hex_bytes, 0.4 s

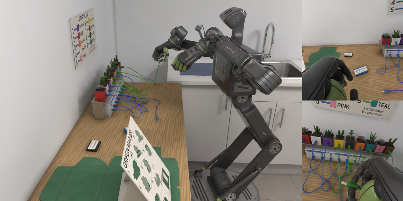R 46 510 1693, -15 91 -39, -93 0 37, 1, tips 18 34 106, 19 56 107, 7 45 63, -10 43 56, -22 42 51. L 138 429 1295, -17 90 39, 92 0 40, 9, tips 17 -30 106, 18 -64 107, 7 -44 74, -10 -40 66, -22 -39 59. Base. Camera 764, 0 41 91, 100 1 0

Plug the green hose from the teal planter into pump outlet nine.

A9B84FAC48587F6747FFF7F77DD8157F98218198008008008008008008008008007F57FC7FE800800800E78800800800800800800800800800800800800800800800800800800
